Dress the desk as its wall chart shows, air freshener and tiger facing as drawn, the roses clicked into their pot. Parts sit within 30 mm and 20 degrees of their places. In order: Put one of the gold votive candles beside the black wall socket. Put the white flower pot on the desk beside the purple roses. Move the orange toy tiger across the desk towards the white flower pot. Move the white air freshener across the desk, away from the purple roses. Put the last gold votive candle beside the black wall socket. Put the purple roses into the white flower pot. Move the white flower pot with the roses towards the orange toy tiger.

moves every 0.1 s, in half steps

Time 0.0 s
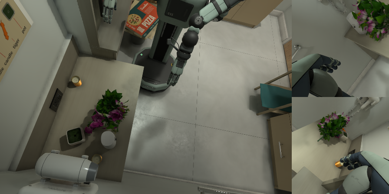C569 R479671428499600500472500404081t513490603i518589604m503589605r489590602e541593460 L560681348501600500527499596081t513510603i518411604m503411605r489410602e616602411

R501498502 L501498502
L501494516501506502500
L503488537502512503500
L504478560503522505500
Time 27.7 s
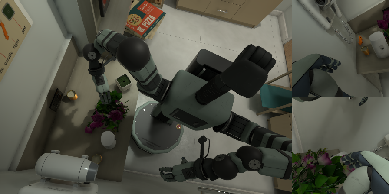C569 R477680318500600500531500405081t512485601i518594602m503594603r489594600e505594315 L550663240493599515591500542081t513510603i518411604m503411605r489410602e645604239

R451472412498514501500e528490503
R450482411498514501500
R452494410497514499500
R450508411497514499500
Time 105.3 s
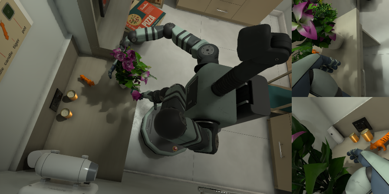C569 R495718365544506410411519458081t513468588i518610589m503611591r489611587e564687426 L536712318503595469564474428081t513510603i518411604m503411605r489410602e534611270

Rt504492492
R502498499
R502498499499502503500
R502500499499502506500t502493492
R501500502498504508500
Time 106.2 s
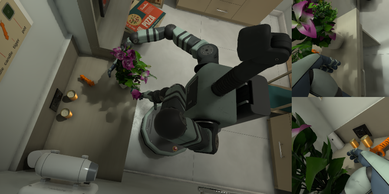C569 R495719365539506408408509462081t516468588i518610589m503611591r489611587e567690426 L536712318503595469564474428081t513510603i518411604m503411605r489410602e534611270

Rt498493493
hold
Rt498493494
hold
hold
R502500496t498494494
hold
hold
Rt498494495
Rt499494495
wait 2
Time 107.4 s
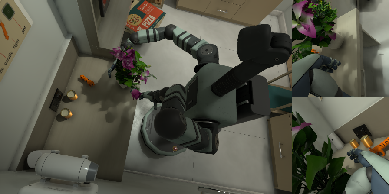C569 R495719365539505408408509462081t513469588i518610589m503611591r489611587e567691426 L536712318503595469564474428081t513510603i518411604m503411605r489410602e534611270

R503500505500506500500t500494495
R506500516500514500500
R506500523498518501500
R507500524498520501500
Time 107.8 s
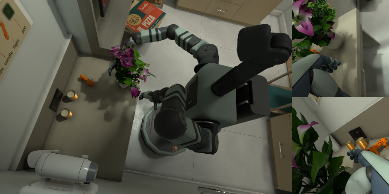C569 R495719368531505405405509469081t513469588i518610589m503611591r489611587e572692428 L536712318503595469564474428081t513510603i518411604m503411605r489410602e534611270

R507500524497520499500
R507500524497520499500t499497498
R506502523497522499500t500499500e539516508
R506502523499520498500t500500501e538514506
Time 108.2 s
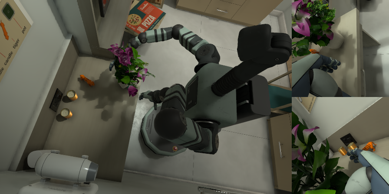C569 R495720374516503401402509485081t513469588i518610589m503611591r489611587e581695431 L536712318503595469564474428081t513510603i518411604m503411605r489410602e534611270

R504502521500518500500e532506508
R504500517498516501500e524500508
R504498509
hold
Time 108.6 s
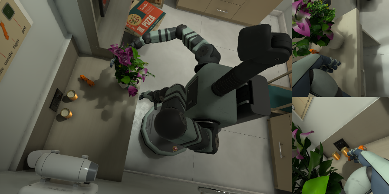C569 R496720378505502400401509495081t513468589i518610589m503611591r489611587e587695433 L536711318503595469564474428081t513510603i518411604m503411605r489410602e534611270

hold
R502500496500502500500r500499501
R509502499502508499500t500504503i500496503m500496503r500496504
R518506502504516499500t500505503i500497502m500498501e531488513
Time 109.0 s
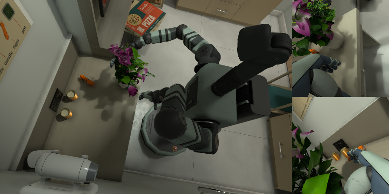C569 R496721378503503400400509498081t513469589i518610590m503610591r489610588e588695433 L536712318503595469564474428081t513510603i518411604m503411605r489410602e534611270

R528510506507524500500t500501501i500499501m500499501r500499501e544478519
R533512507507532500500t500501502r500499501e550478517
R536512507507536500500t500506505i500496503m500497502e550478514
R536514507507536500500t500499499i500499501m500499501
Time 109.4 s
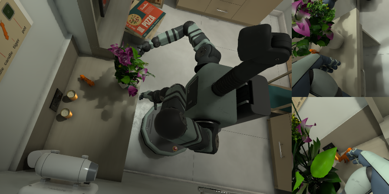C569 R502724380480508402402509520081t513473593i518608591m503609592r489608591e599690437 L536712318503595469564474428081t513510603i518411604m503411605r489410602e534611270

R535514505508536502500t500501500i500499501r500499500
R536514503508538502500t500508505i500495503m500497502
R537510497507538500500t499500500i500499500m500499500
R535508491507536500500t500506503i500496502m500497501
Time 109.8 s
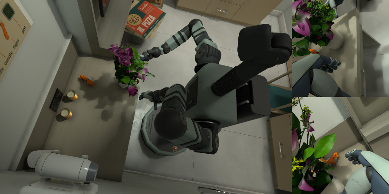C569 R509727382454514412412506547081t513477596i517603594m503606594r489607591e607687439 L536712318503595469564474428081t513510603i518411604m503411605r489410602e534611270

R532508486508536502500t500495497i500503499m500501500
R530506484508536502500
R530506484507536500500t500495497
R529506486507534500500e515558473
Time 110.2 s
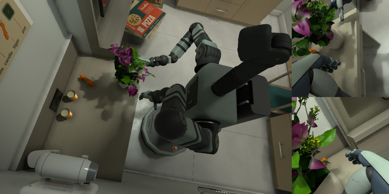C569 R515729380432519429428503569081t513473594i518606593m503607594r489607591e610693436 L536712318503595469564474428081t513510603i518411604m503411605r489410602e534611270

R524504489506526501500e516556470
R516502492504520499500
R508502494
hold
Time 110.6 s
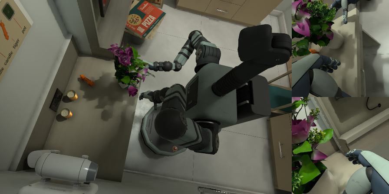C569 R518730378422521441439500579081t513472593i518606593m503607594r489607591e612702431 L536712318503595469564474428081t513510603i518411604m503411605r489410602e534611270

hold
hold
R488500486
R472504473501502502500
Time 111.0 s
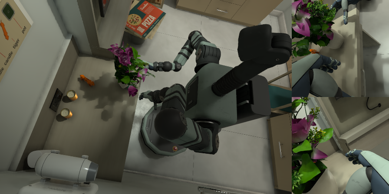C569 R517730377423521440439500579081t513472593i518606593m503607594r489607591e612703430 L536712318503595469564474428081t513510603i518411604m503411605r489410602e534611270

R459510465
R453512462
R457510464
R468506471
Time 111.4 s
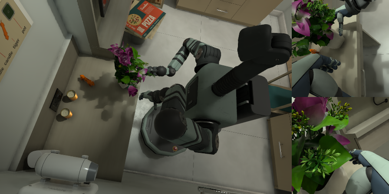C569 R507733370422521441440500580081t513472593i518606593m503607594r489607591e605713423 L536712318503595469564474428081t513510603i518411604m503411605r489410602e534611270

R483504482
hold
R502498499
hold
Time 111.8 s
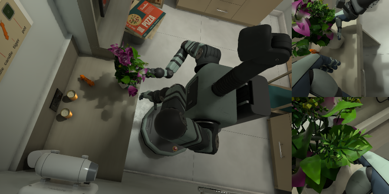C569 R505733368422521441440500580081t513472593i518606593m503607594r489607591e603715421 L536712318503595469564474428081t513510603i518411604m503411605r489410602e534611270

hold
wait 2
R500498500
hold
hold
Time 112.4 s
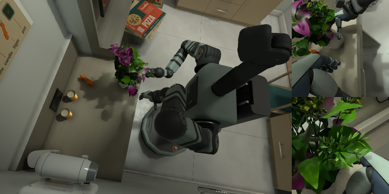C569 R505733368422521441440500580081t513472593i518606593m503607594r489607591e603715422 L536712318503595469564474428081t513510603i518411604m503411605r489410602e534611270

hold
Rt500503503i500494504m500496503r500497502
R501500497t500507505i500491506m500493505r500494505
R499500496t500510507i500488508m500490507r500491507
Rt500510506i500488507m500489507r500489508
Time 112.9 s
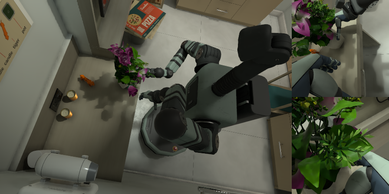C569 R504733368422521441440500580081t513480598i517597600m503599600r489600596e603715421 L536712318503595469564474428081t513510603i518411604m503411605r489410602e534611270

R499498496i500489506m500488506r500488507
Rt500505502i500489504m500488504r500488505
R499500496t500504502i500499500m500488502r500488502
R499500496t500506503i500502499m500490501r500489501
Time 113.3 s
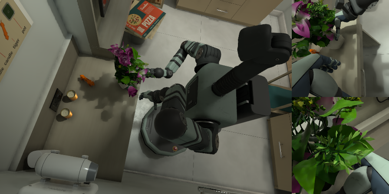C569 R504733368422521441440500580081t513486602i517589604m503585605r489585602e603716421 L536712318503595469564474428081t513510603i518411604m503411605r489410602e534611270

Rt500506503m500490501r500489500
R499498496t500502500m500499500r500499500
R499500496t500513503i500494502m500497501r500498500
R499500496t501526504i500487503m500493500r500497501
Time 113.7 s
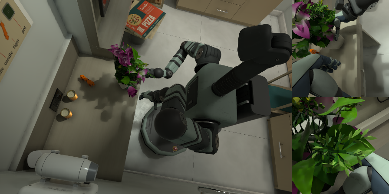C569 R504733367422521441440499580081t513490603i517589604m503584605r489584602e602716421 L536712318503595469564474428081t513510603i518411604m503411605r489410602e534611270

R499498496t501533503i500482504m500489500r500494501
R498496497t500529502m500487500r500492501
R499488498t500529502i500487503m500484499
R501480497e503500501
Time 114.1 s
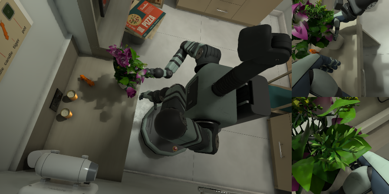C569 R504732367422521441440500580079t512493604i518585605m503584605r489584602e602716421 L536712318503595469564474428081t513510603i518411604m503411605r489410602e534611270

R502472499
R503470498i499486503m501485500r501492501
R502478499
R502488499
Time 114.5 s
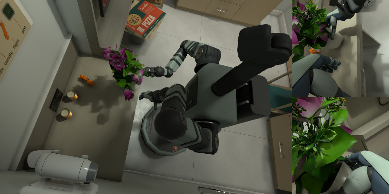C569 R504728367422521441440500580080t512493604i518586605m502583605r488584602e602715421 L536712318503595469564474428081t513510603i518411604m503411605r489410602e534611270

hold
hold
R486496504498508504500
R466494511496514505500
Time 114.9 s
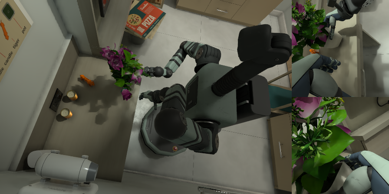C569 R501728368419520444443500582080t511493604i518586605m502583605r488584602e601716420 L536712318503595469564474428081t513510603i518411604m503411605r489410602e534611270

R446490517497520507500
R433490523497526507500e457536450
R427490527496530508500e449538438
R421492529496532508500e438532433
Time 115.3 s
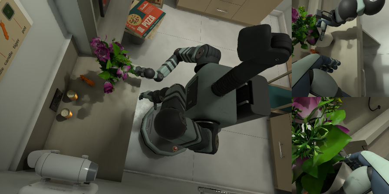C569 R485726374409514461460499592080t511493604i518586605m502583605r488584602e592723410 L536712318503595469564474428081t513510603i518411604m503411605r489410602e534611270

R418494528497534507500
R417496531497534507500t503530503i497486503m503485500r502491501
R417498531497534507500
R417500531499534506500e419496419
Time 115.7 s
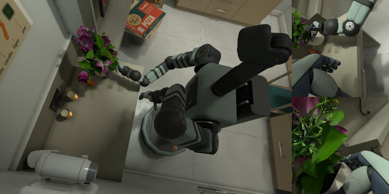C569 R466726382402509485484500599081t512491603i517587605m503583606r489583602e576726395 L535712318503595469564474428081t513510603i518411604m503411605r489410602e534611270

R424504527499530506500e420484424
R433504523501528504500m502487499e421470435
R448500520501522504500
R461498514499516503500
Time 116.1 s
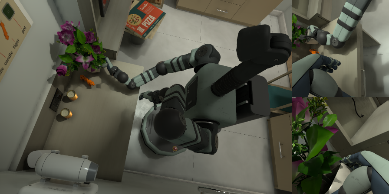C569 R452727388400506503503500600080t512492604i517586605m503583606r489583602e560722381 L535712318503595469564474428081t513510603i518411604m503411605r489410602e535611270

R481498508
hold
hold
hold
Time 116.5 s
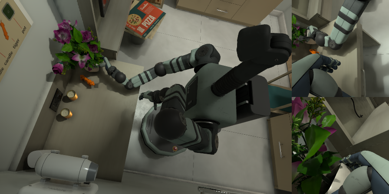C569 R451727389400506505505500600080t512492604i517586605m503583606r489583602e557720377 L536712318503595469564474428081t513510603i518411604m503411605r489410602e535611270

hold
hold
R503494498
hold
hold
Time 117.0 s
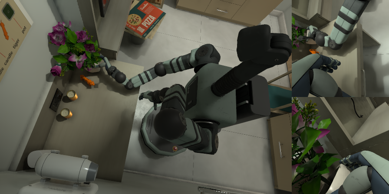C569 R451727388400506505505500600078t512493604i516585606m503583606r489583602e557720378 L536712318503595469564474428081t513510603i518411604m503411605r489410602e535611270

R503496501
hold
R504498499t502529502i500489502m501486499r501491501
R509498499
R512500499
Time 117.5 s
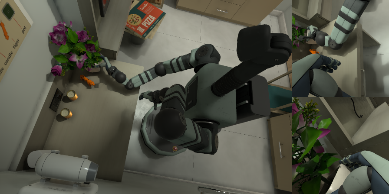C569 R451727388400506505505500600077t512494604i516584606m503583606r489583602e558720378 L536712318503595469564474428081t513510603i518411604m503411605r489410602e535611270

R516502499
R522506500
R524508501
R523508502
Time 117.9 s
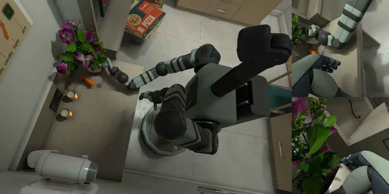C569 R455729389400506505505500600077t514494604i516584606m504583606r489583602e560722380 L536712318503595469564474428081t513510603i518411604m503411605r489410602e534611270

R520506501t499527502
R517506501
R513506498
R509502499
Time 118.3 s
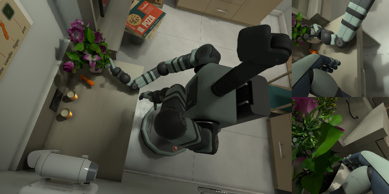C569 R458730389400505505505500600077t514494604i516584606m504583606r489583602e562723381 L536712318503595469564474428081t513510603i518411604m503411605r489410602e534611270

Rt497527502i501489502m499486499r501491501
hold
hold
R506504498t499514502i500495501m500493500r501495501
R509502499t501500500i500501500m501500500r500500499
